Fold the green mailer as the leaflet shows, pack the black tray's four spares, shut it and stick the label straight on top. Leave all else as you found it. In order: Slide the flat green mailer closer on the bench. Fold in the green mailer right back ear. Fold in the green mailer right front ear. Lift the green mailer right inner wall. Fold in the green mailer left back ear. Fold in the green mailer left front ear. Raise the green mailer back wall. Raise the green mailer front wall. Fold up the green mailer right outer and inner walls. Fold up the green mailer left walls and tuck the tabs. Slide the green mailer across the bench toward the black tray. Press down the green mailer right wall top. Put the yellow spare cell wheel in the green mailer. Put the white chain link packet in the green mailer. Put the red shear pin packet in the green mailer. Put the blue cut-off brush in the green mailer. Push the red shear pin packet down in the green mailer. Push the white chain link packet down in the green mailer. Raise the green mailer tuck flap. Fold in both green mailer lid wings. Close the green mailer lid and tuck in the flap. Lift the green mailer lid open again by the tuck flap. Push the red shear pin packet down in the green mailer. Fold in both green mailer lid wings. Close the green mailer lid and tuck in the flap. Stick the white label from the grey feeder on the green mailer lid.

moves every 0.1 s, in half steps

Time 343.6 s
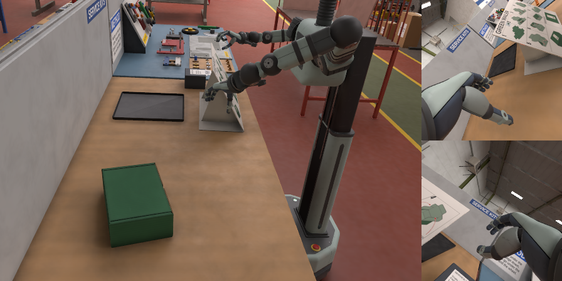C530 R519633730430557457440420492035t513515604i520563605m505562605r492533556e637613751 L513634555486598515568520430075t513504605i518417605m503417605r489417602e597558518

R507588512496506504500t500501500i500498500m500499500r500501500
R506568508496504502500t500497501
R504538504i500503501r500500501
hold
hold
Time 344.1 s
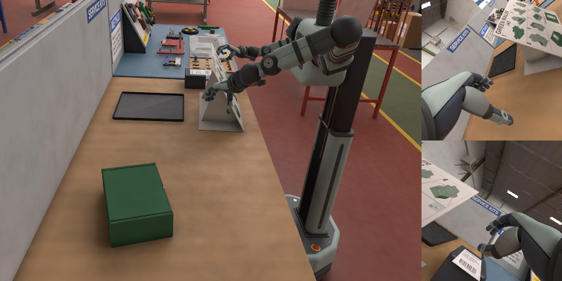C530 R520648733428555458441419496030t513518605i520561605m505561605r492534555e634618750 L514634555486598514568520430075t513504605i518417605m503417605r489417602e597557518

hold
hold
hold
R502498502
hold
hold
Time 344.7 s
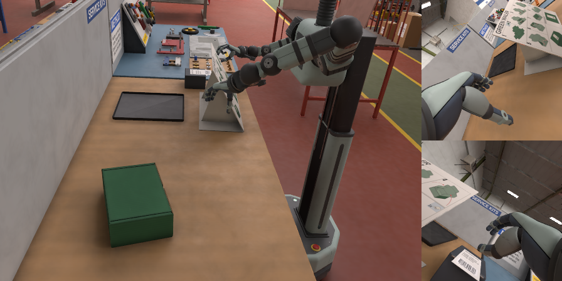C530 R520648733428555458441419496031t513518605i520561605m505561605r492534555e634618750 L514634555486598515568520430075t513504605i518417605m503417605r489417602e597558518

hold
R500524502t500503500i500499500
R496548502500502502500t500507499i500497500m500498500r500500499
R494562504t500502500i500498500m500499500r500499500
R492568504500502500500m500498500
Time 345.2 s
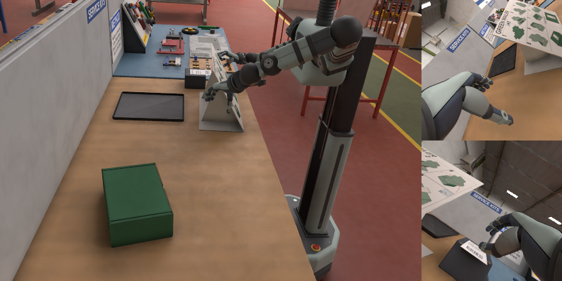C530 R519657734427554458442419496025t513522604i520559605m505560605r492534555e631623750 L514634555486598515568520430075t513504605i518417605m503417605r489417602e597558518

R488564503e477544487
R482554501500502500500
R472534498r500501500
R464514498
R460504498
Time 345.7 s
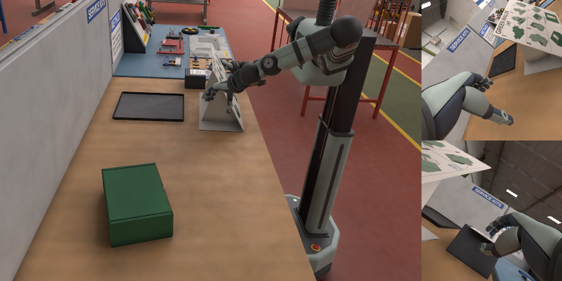C530 R511669734427554459442419497026t513520605i520559605m505559605r492534555e623632747 L514634555486598514568520430075t513504605i518417605m503417605r489417602e597557518

R464500498
R478498499
hold
hold
hold
